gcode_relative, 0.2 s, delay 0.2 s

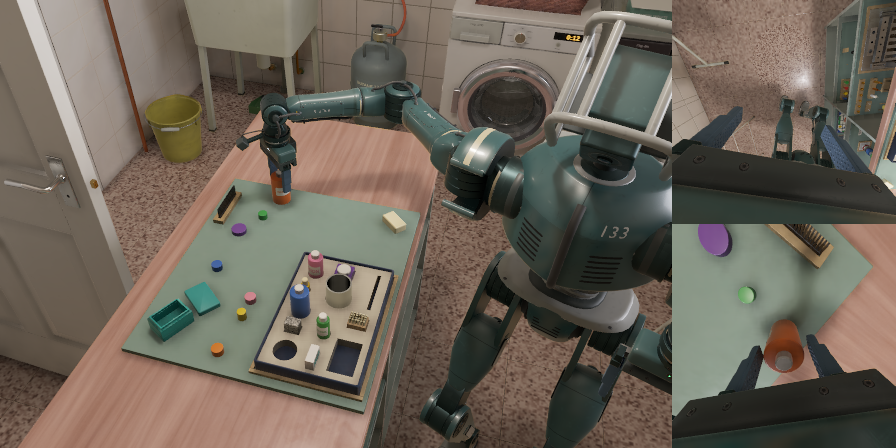R 85 -711 76, 0 0 -100, -39 -92 0, 61. L 362 206 278, 0 0 -100, 0 -100 0, 110. Base. Camera 962 113 1024, -59 -44 -68, -59 81 -1

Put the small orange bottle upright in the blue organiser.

T1 G91 G1 X-0.2 Y0.0 Z-0.6 A0.0 B0.0 C0.0 S40.7
